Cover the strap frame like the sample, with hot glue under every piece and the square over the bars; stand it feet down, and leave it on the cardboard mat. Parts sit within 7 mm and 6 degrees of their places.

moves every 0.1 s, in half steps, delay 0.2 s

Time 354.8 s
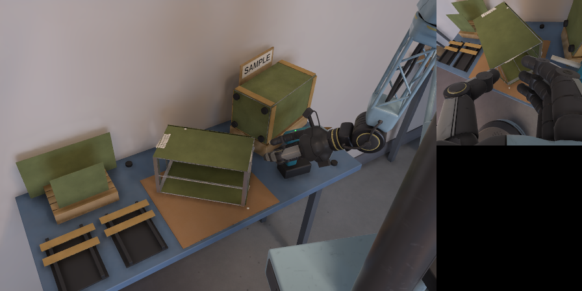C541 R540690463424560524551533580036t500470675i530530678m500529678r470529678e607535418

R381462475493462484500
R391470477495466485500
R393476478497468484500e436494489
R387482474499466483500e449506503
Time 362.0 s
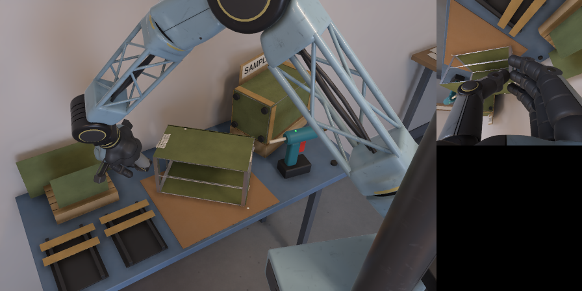C541 R448687449518589542408500539000t500490675i530506677m500510678r470507678e516546392

R550516616469488494500i500501500m500497499e540540594
R547528604464490503500e532540580
R542536588460492514500e533540573
R531536569458492523500e544542577
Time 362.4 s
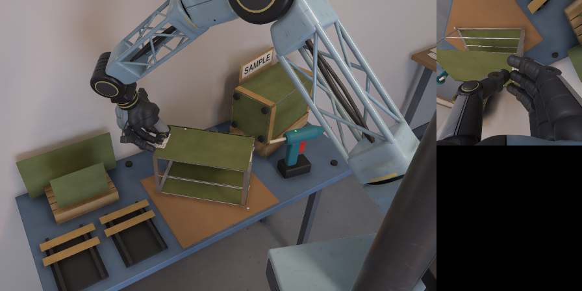C541 R460687477525594523405519526000t500490675i530505677m500510678r470506677e525555415

R521526546468494521500e539532561
R511510519485498511500e519514529
hold
R498500496
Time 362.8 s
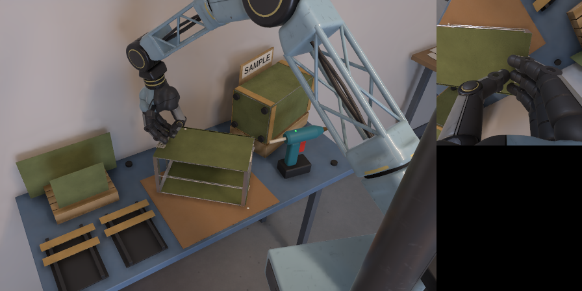C541 R466693489513599499402513518000t500490675i530505677m500510678r470506677e531562426

hold
hold
R508472483499526503500m500498499r500501500
R520442467496552506500t500491501i500511502m500508501r500511502
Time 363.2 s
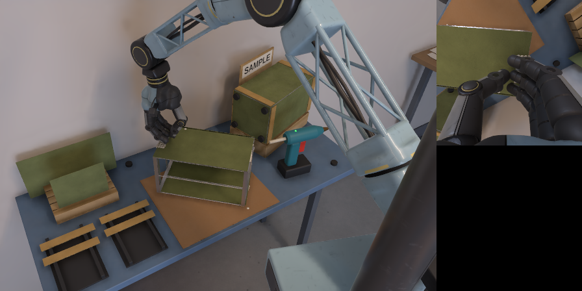C541 R466693489512599498402512518000t500490675i530505677m500510678r470506677e532562427

R537420455496556511500t500480501i500528502m500521501r500528502
R548414450498548514500t500466501i500534501m500528500r500533501
R557412450497542517500t500469500i500524500r500523500
R565412449496538520500i500518499m500518499r500517498
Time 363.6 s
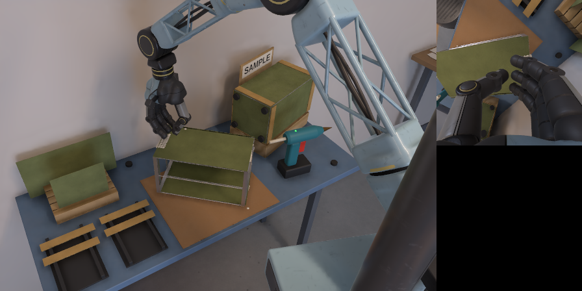C541 R470683483506600494411508544010t500484676i530515679m500517679r470516679e538552422

R572416454494534520500r500509499
R580418459493532523500
R588422467492532526500
R595432472493532527500e587442421
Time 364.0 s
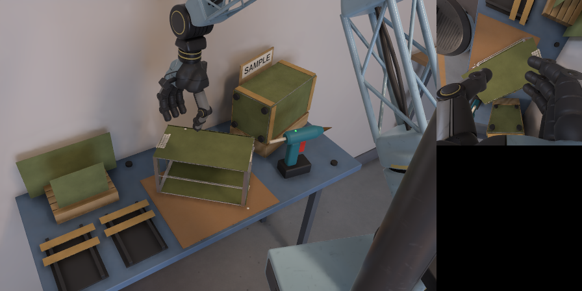C541 R485663472488599493429496570066t500454676i530544678m500543678r470543678e562528404

R598442480493532527500
R599454486491532528500
R600468494491530528500
R601478500492530530500
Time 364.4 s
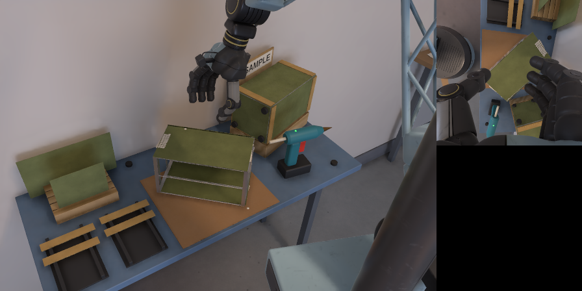C541 R504649466466594494450487585069t500453676i530545678m500545678r470545678e579518387

R602492507492530530500
R606508511492532530500
R612526515490536531500
R616546518491538533500
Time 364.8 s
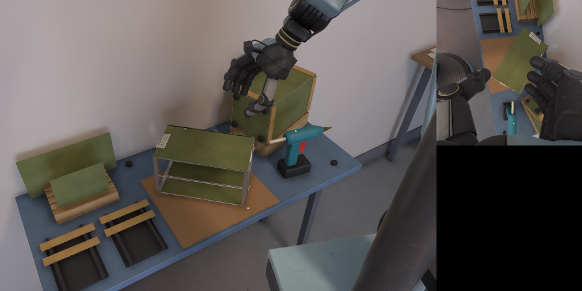C541 R523645466448585498471484594069t500453676i530545678m500545678r470545678e588515381

R615566522491540535500
R609586523493542534500
R595596521496542530500
R577596516498538525500
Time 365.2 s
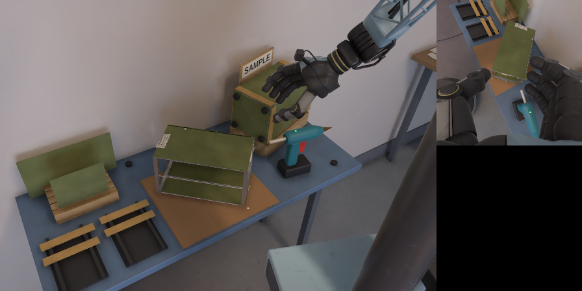C541 R550656472428568513506488599069t500453676i530545678m500545678r470545678e604520392

R565594512498536521500
R553590511499534518500
R545586506501532517500
R539584504503530516500
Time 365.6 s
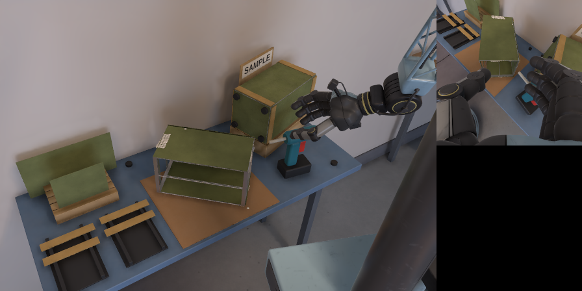C541 R567676476423554533536493593069t500453676i530545678m500545678r470545678e621533411

R533580505505528515500e561584571
R526574504506528513500e555586567
R519570503508530512500
R519568503508530512500
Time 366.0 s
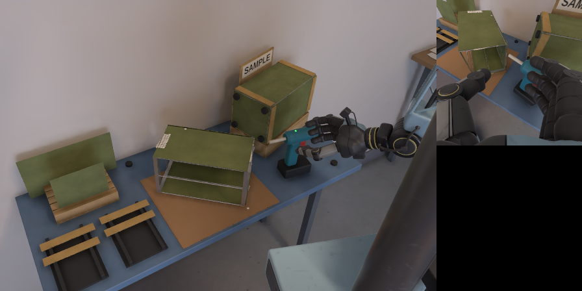C541 R574692477425545549553496585069t500453676i530545678m500545678r470545678e633547423

R516562502509528511500
R510554502512528512500
R507550501512530512500
R508550503512530512500
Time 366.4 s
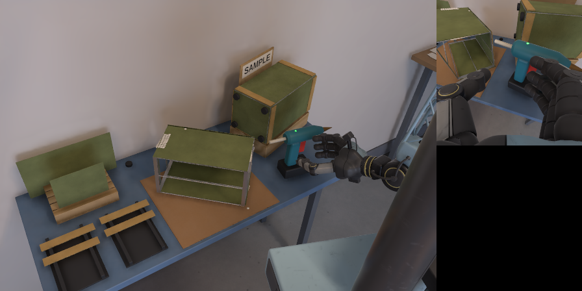C541 R579707479435534568572497569069t500453676i530545678m500545678r470545678e647574438

R503542503514530511500
R500532504517530512500
R496526506518530511500
R496524506518530511500
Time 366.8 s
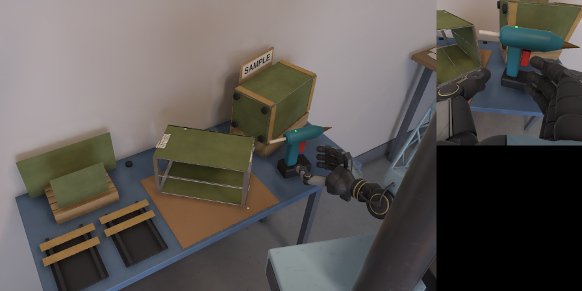C541 R581716480448523582584498554069t500453676i530545678m500545678r470545678e653592444

R498516505512522508500
R501506502506510504500
R497500499
hold
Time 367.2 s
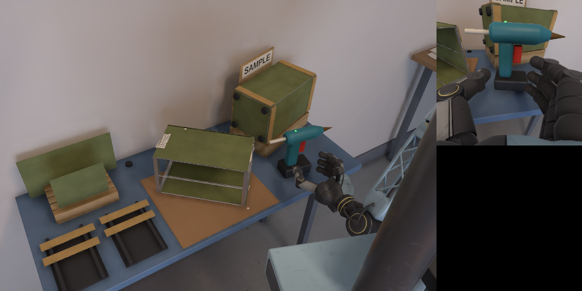C541 R581721481465509593594500535069t500453676i530545678m500545678r470545678e658617448

hold
hold
R489502529
R478504558e483490510
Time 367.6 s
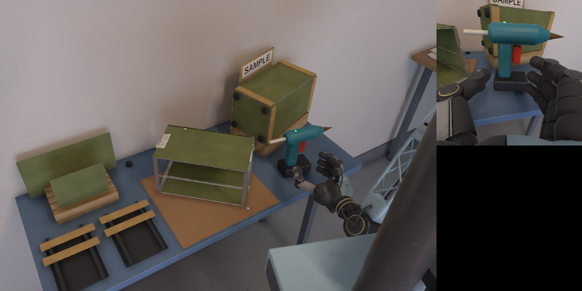C541 R580721481465509593594500535069t500453676i530545678m500545678r470545678e658617448

R475506571e479490512
R477506565500502500500e475496513
R478504554e481496511
R483504541
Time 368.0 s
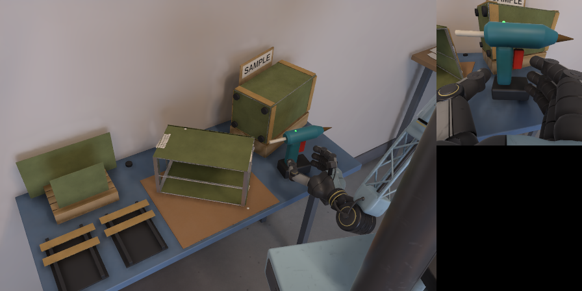C541 R576722493465508593594500535069t500453676i530545678m500545678r470545678e653616451

R492500526
R495502513
R498500505
hold
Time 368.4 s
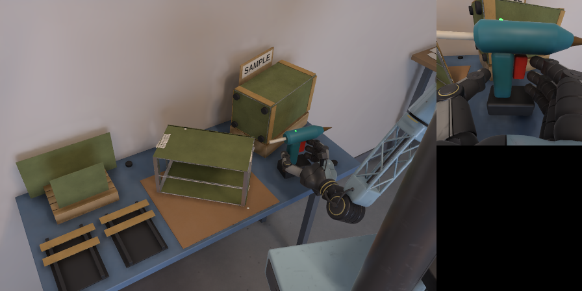C541 R573722500466508594594500534069t500453676i530545678m500545678r470545678e651616452

R500500500t500502500i500498500m500498500r500498500
Rt500505500i500495500m500495500r500495500
hold
Rt500505500i500495500m500495500r500495500
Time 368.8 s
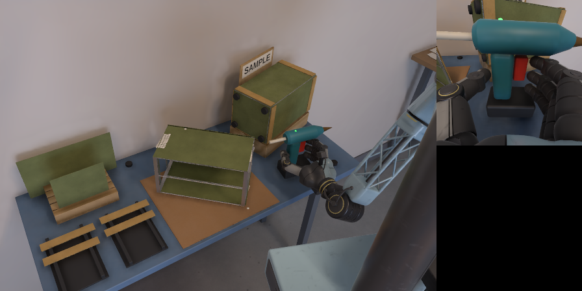C541 R573723501466508594594500534068t500453676i530545678m500544678r470544678e651616452

Rt500505500i500495500m500495500r500495500
Rt500501500i500495500m500495500r500495500
Ri500499500m500500499r500494500
Rr500494500
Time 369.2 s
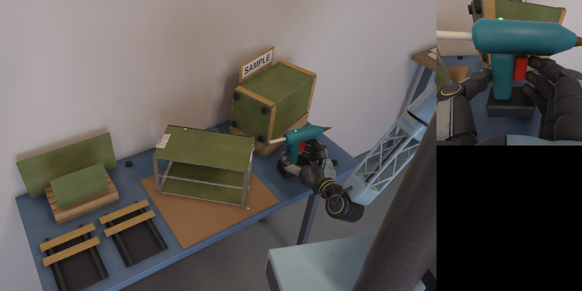C541 R573723501466508594594500534059t500457676i530539678m500539678r470537678e651616452

Rr500494500
Rr500494500
Rm500500501r500494500
Rr500494500
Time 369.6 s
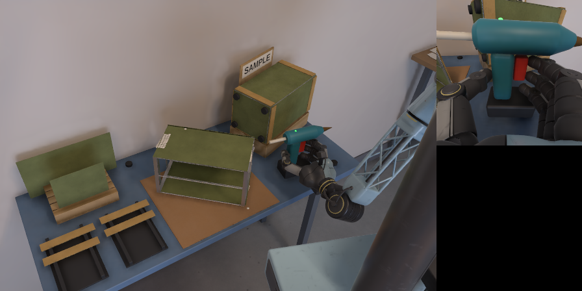C541 R573723501466508594594500534061t500457676i530540678m500540678r470530678e651616452

Rr500494500
Rr500494500
Rr500494500
Rr500494500
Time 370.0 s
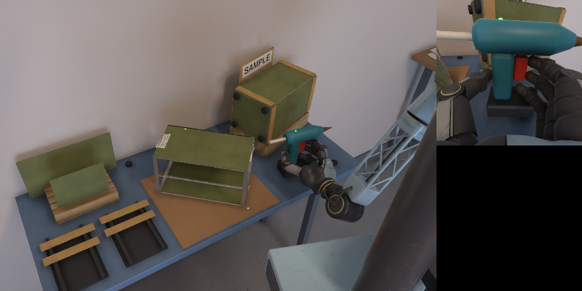C541 R573723501466508594594500534061t500457676i530540678m500541679r470524678e651616452

Rr500494500
Rr500494500
Rr500494500
Rr500494500
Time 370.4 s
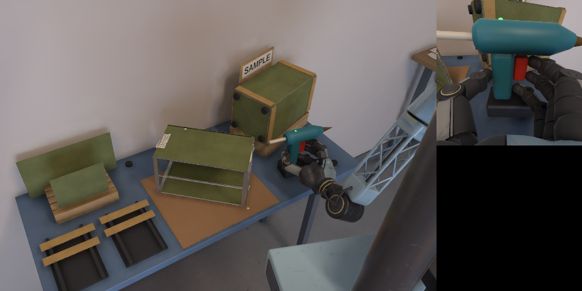C541 R573723501466508594594500534061t500457676i530540678m500541679r470517678e651616452

Rt500504499i500497499m500497499r500498499
Rt500508498i500495499m500496499r500497498
Rt500512498i500494499m500494499r500496497
Rt500511498
Ri500494499r500494498
hold
Rr500493498
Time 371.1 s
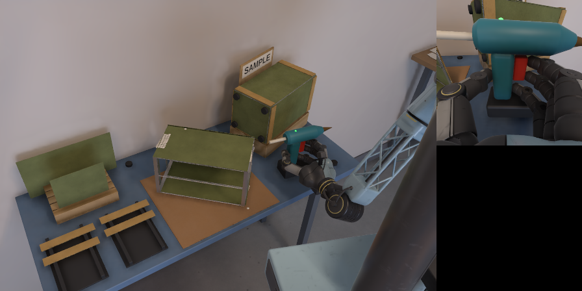C541 R573723501466508594594500534056t500459676i530538678m500538678r470515678e651616452

R500496500
R500484500
R502470499500496500500
R503462501504476498500
R507460501507452497500e494422481
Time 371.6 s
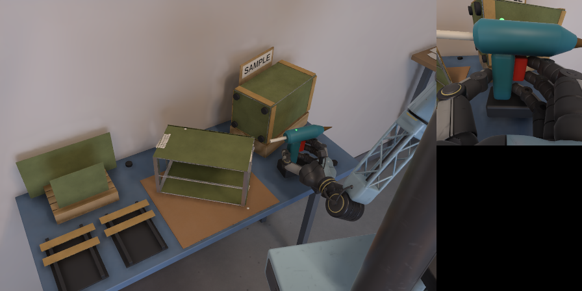C541 R573720501465509593594500535056t500459676i530538678m500538678r470515678e651612452

R509460500506442495500e485410481
R507456497502438495500e482410480
R506450493497438493500
R505444491491438491500
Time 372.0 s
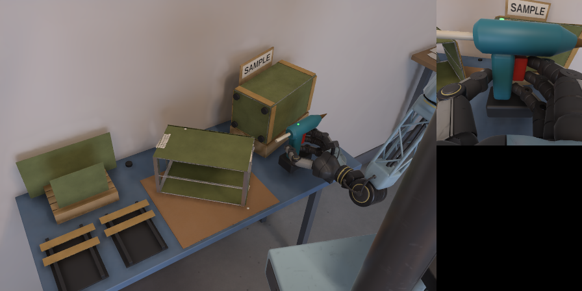C541 R573712501432507573573496568056t500459676i530538678m500538678r470515678e649595448

R498434486484440490500
R489426481476444487500
R474416472469450485500e430394466
R460408465460456485500
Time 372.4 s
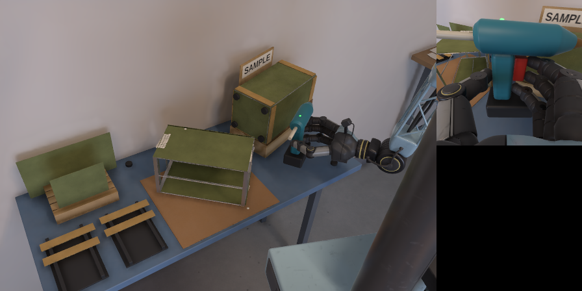C541 R573701497411517542542500591056t500459676i530538678m500538678r470515678e643579443

R442406460452464486500
R423406456446470487500
R407412454444480488500
R399420456443488491500
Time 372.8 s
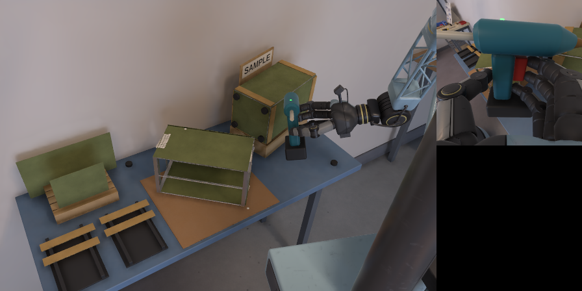C541 R560680487406535502514531594056t500459676i530538678m500538678r470515679e621553434

R391430457445494494500
R385442460446498496500
R382452461447502500500
R379460465448506502500r500491496e440492499
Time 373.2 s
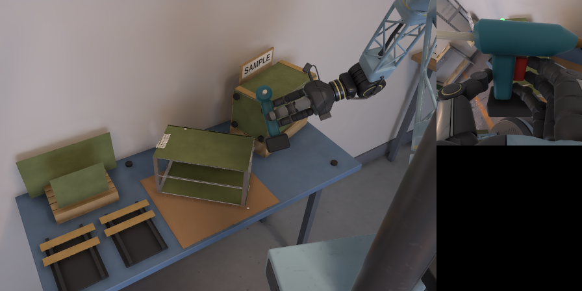C541 R537666478409537482512566574055t500460676i530538678m500538678r470516679e604542428

R377468470451508503500e443500504
R373476472451510504500e449508510
R372484474452512506500
R371492477455514507500
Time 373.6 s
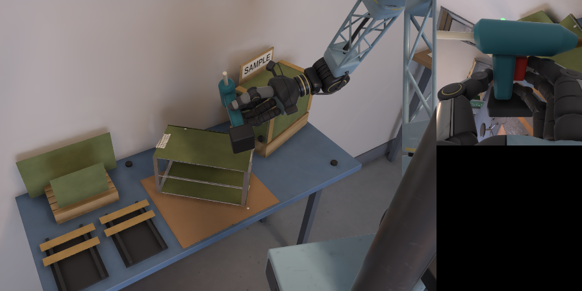C541 R514659471408529475514587548055t500460676i530538678m500538678r470516679e595541428

R370500480458518510500
R371508482459520512500
R380518486464520512500e454546538
R391524492470520511500
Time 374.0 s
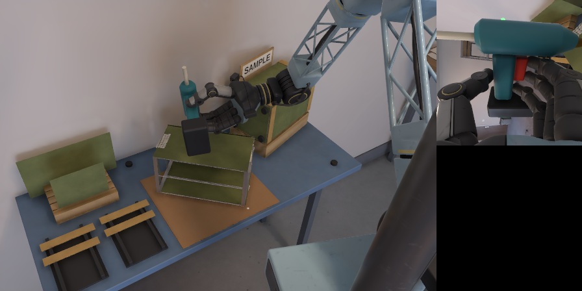C541 R482658466403514478511599511054t500460675i530538678m500538678r470517679e583548434

R414530495479520512500
R441532496486520513500
R471524498493516508500
R491510500
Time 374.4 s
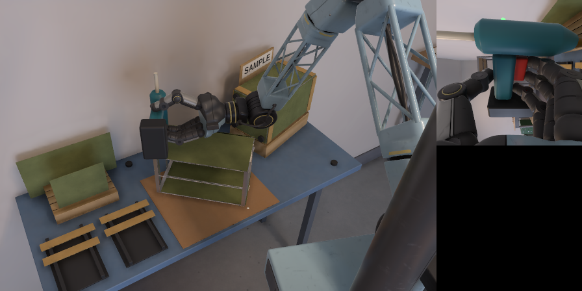C541 R462664464401502490503600492054t500461675i530538678m500538678r470517679e575560443

hold
hold
R506508504501500502500
R510514507t500514497i500491499m500492499r500486495
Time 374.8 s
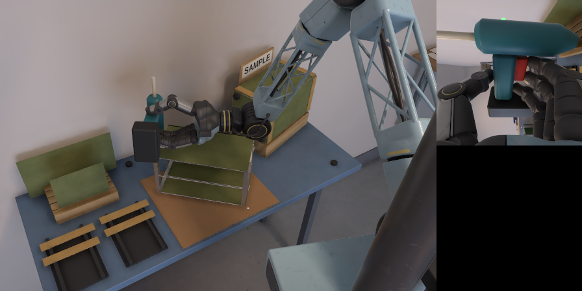C541 R461666464400501493501600491054t500461675i530538678m500538678r470517679e574561444

R510510522t500523493i500486497m500487497r500481492
R509500535t500524493i500485497m500486497
R509498540t500525493i500485497m500486497r500478491
R510498542498500501500m500489498r500476491
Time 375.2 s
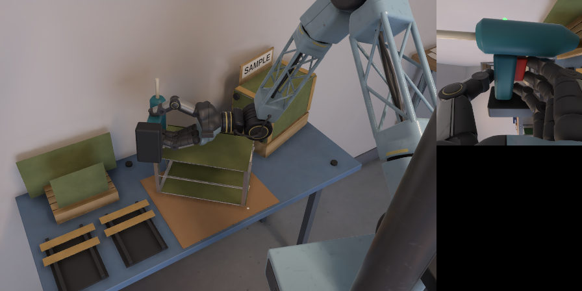C541 R462668469400500493501600492048t500463675i530535677m500534677r470518679e575564446

R510498542i500488498r500476490e501510506
R509496540i500489498r500475490
R504496524
hold
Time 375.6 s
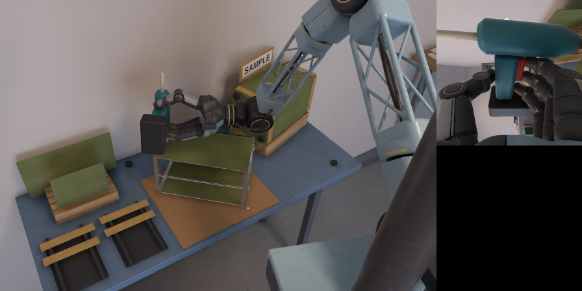C541 R464668477400500493501600491046t500464675i530533677m500533678r470518679e576566448

hold
hold
hold
R500496500t500520495i500490498m500492498r500479492
R500492500t500516496i500493498m500494498r500481493
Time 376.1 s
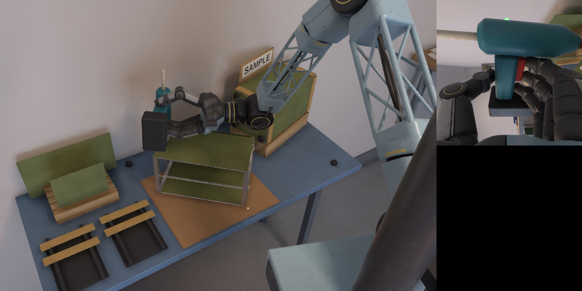C541 R464668479400500493501600491046t500464675i530534678m500533678r470518679e576567448

R500478500t500513497i500494499m500495499r500483494
R505464498503502501500t500511498i500495499m500496499r500484494
R532454494516506497500t500510498m500496499
R565452493532510492500t500509498i500494499r500485495
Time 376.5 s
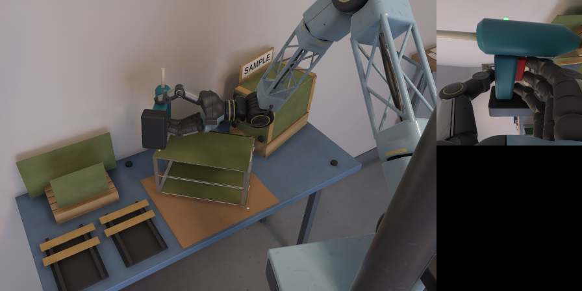C541 R465664479400500494500600492049t500463675i530536678m500535678r470518679e577563446

R601452496539510489500t500508498i500494499
R628460501543510487500t500508499m500495499r500484494e548422432
R652474510547510483500i500494499e552430435
R668488516553510481500e555444442
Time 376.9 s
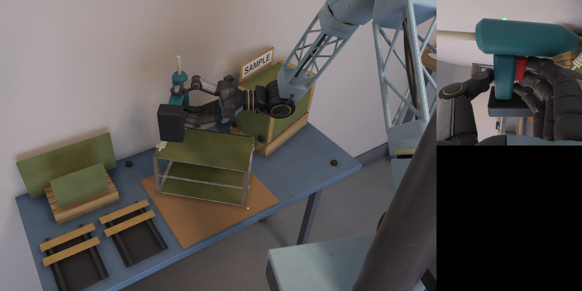C541 R485656478400508503509598519052t500462676i530537678m500536678r470517679e586547433

R673506523555510480500t500509498i500495499m500496499
R671522528554512478500
R666538532556514477500r500487495
R660554533556516479500
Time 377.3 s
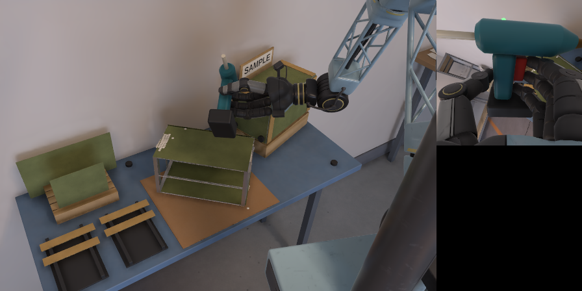C541 R516656482403518515524583550053t500460676i530537678m500537678r470516679e595539425

R648570536555520480500
R635580538551526481500e555554548
R616586533547530483500e536568560
R596594529543534483500e533582568
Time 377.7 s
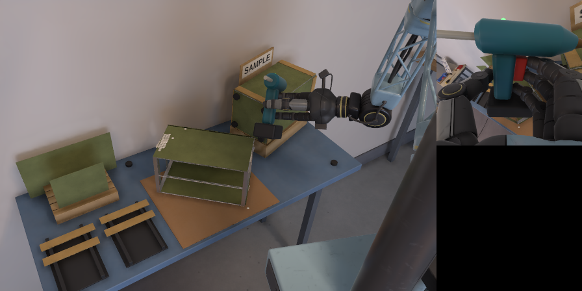C541 R550668491410523537543552574054t500460676i530537678m500537678r470516679e608542426

R576596527538538483500
R556590521531538486500
R539588518527538488500
R522586514523542487500
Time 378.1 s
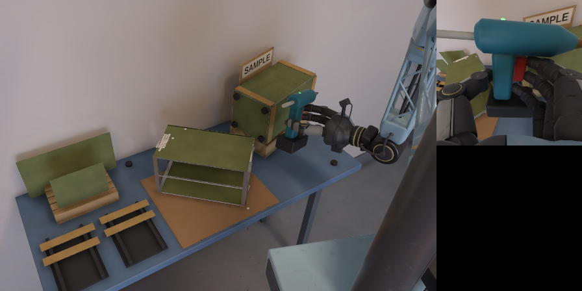C541 R569688498425517564566522571054t500459676i530537678m500537678r470515678e616558440

R509586509518546487500
R499580503515544489500
R491572500509538491500
R488562499506526493500e510592531
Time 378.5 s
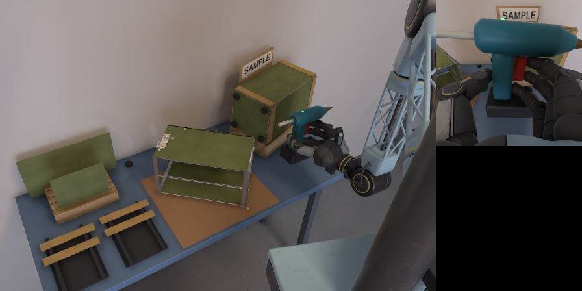C541 R574708501453510588588503547055t500459676i530537678m500537678r470514678e619587456

R492552497503514497500e542576514
R499540498e544558504
R500530500e528538503
R497524499t500506499i500497500m500498500r500494498e509524505
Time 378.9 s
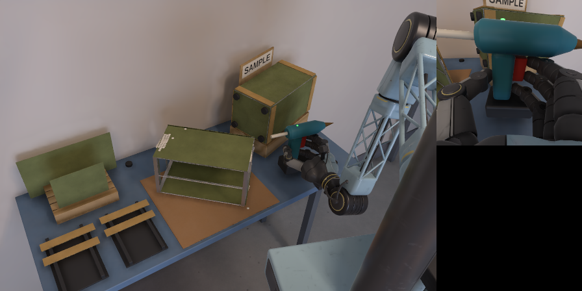C541 R574719501465509593594500535055t500459676i530537678m500537678r470514678e624603460

R500514500t500501500i500499500m500499500r500499500
R503506501t500499500i500501500m500501500r500501500
hold
R500502500t500501500i500501500m500501500r500502500
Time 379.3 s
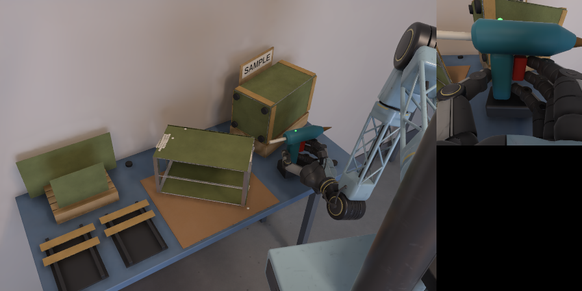C541 R573723501465508593593499535059t500456676i530538678m500538678r470514678e625607461

Rt500501500i500501500
Rt500497500i500505500m500504500r500505500
Rt500493500i500509500m500509500r500511500
R502502499t500488500i500510500m500511500r500517500
R504504498t500493500i500506500m500507500r500517500
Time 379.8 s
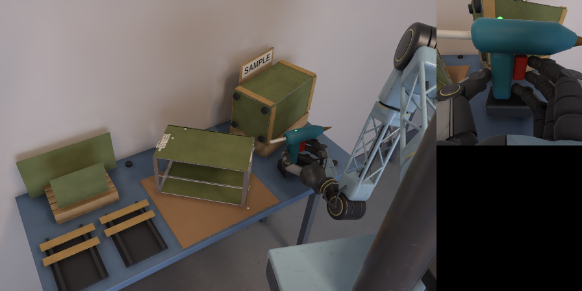C541 R573723501465509593593500535063t500455676i530541678m500541678r470518678e625607461

R505504496t500498500i500501500m500502500r500515500
R505502491i500498500m500498500r500513500
R508502474t500503500r500511500e528512494
R515500456t500503500e557520485
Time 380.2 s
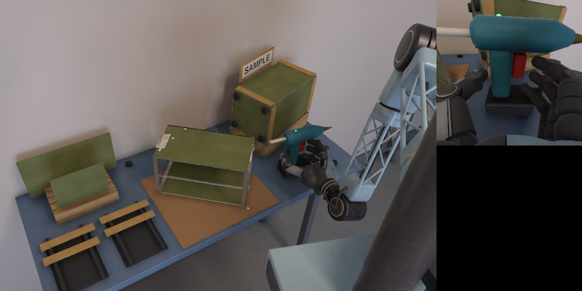C541 R574724501465509593593500535078t500447676i530548678m500549678r470537678e626608461

R523496435t500503500e555518486
R526490420t500500499r500499500e539516489
R515484432494492501500t500503500i500496500m500496500r500495500e536480484
R502474462480484500500t500506500i500493500m500493500r500491500e522430470
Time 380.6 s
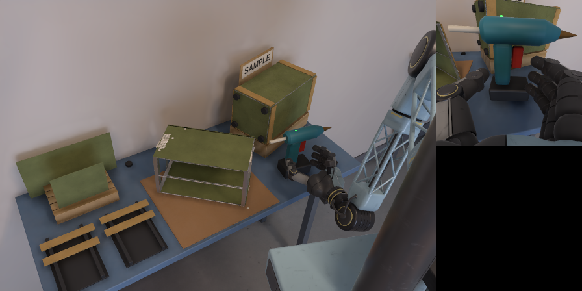C541 R578723490465509593594500535074t500450676i530547678m500547678r470545678e634611459

R494468481473478499500t500509500i500490500m500490500r500489500
R490466487471476498500t500511500i500489500m500489500r500488500
R485464487469476499500t500512500i500489500m500488500r500494500
R479460483471476498500t500511500i500494500m500495500r500495500
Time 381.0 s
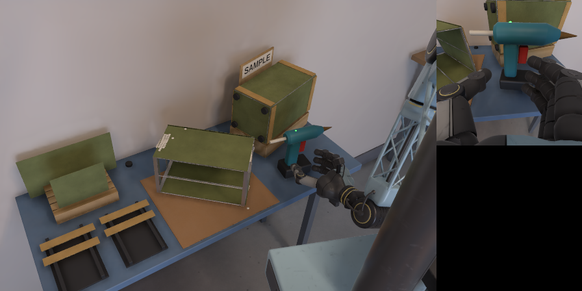C541 R578717481453524585588506547058t500457676i530538678m500538678r470534678e637592452

R469454481474476496500t500505500i500495500m500495500
R464452479475476494500i500499500m500499500r500499500
R464452479475474494500t500504499i500497499m500496499r500497499
R454450475477472493500t500502500i500499500m500499500r500499500
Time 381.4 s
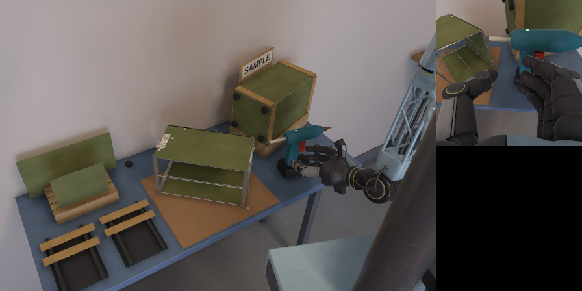C541 R572710477441539571580514558042t500466676i530531678m500531678r470530678e631572445

R446446472479472492500t500502500
R438442471478470490500r500501500
R432440471480468489500
R418438469481466487500
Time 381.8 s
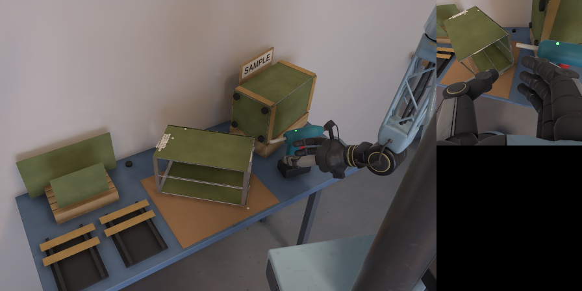C541 R562699471432553551568521570039t500468676i530530678m500530678r470529678e620550431

R405436464482464484500
R396438464484462483500
R390444464485462482500
R386452466487462482500
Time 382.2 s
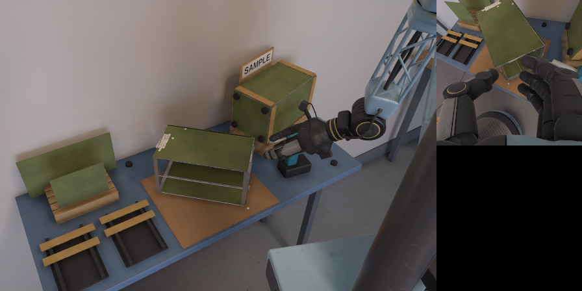C541 R541684462429567522549525583039t500468676i530530678m500530678r470530678e602529410

R392462470492464482500
R402474472494468483500
R407480474494472483500
R400486473494470483500e447502500
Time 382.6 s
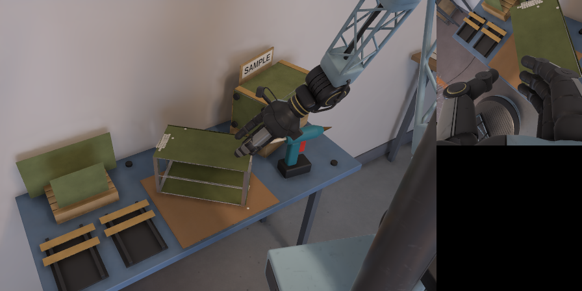C541 R520677455435576501532526591039t500468676i530530678m500530678r470530678e591524402

R391494472495468480500e455510516
R388500471497468479500e453518528
R386508470501470478500e446526535
R382520468503470477500e434536543
